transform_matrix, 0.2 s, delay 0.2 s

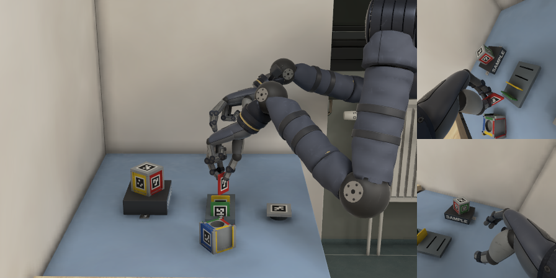R 514 -33 151, 7 49 -87, 95 24 21, 63, tips 15 8 124, 23 86 125, 6 86 125, -10 40 66, -21 39 60. L 431 218 133, 3 20 -98, -100 10 -1, 0, tips 15 -39 124, 24 -53 126, 6 -54 125, -10 -42 56, -22 -42 51. Camera -88 1504 718, 37 -86 -34, -92 -39 -1
right matrix: -0.305 0.950 0.067 0.514 0.840 0.236 0.489 -0.033 0.448 0.206 -0.870 0.151; gripper: 0.063; thumb: 0.015 0.008 0.124; index: 0.023 0.086 0.125; middle: 0.006 0.086 0.125; ring: -0.010 0.040 0.066; little: -0.021 0.039 0.060
left matrix: -0.095 -0.995 0.027 0.431 -0.975 0.098 0.199 0.218 -0.201 -0.008 -0.980 0.133; gripper: 0.000; thumb: 0.015 -0.039 0.124; index: 0.024 -0.053 0.126; middle: 0.006 -0.054 0.125; ring: -0.010 -0.042 0.056; little: -0.022 -0.042 0.051

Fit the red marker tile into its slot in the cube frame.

right matrix: -0.304 0.950 0.068 0.514 0.840 0.234 0.489 -0.033 0.449 0.206 -0.870 0.151; thumb: 0.016 0.008 0.125
left matrix: 0.371 -0.923 -0.099 0.413 -0.894 -0.384 0.232 0.252 -0.252 0.003 -0.968 0.134; thumb: 0.017 -0.051 0.120; index: 0.022 -0.047 0.124; middle: 0.006 -0.049 0.123; ring: -0.010 -0.043 0.055; little: -0.021 -0.042 0.051
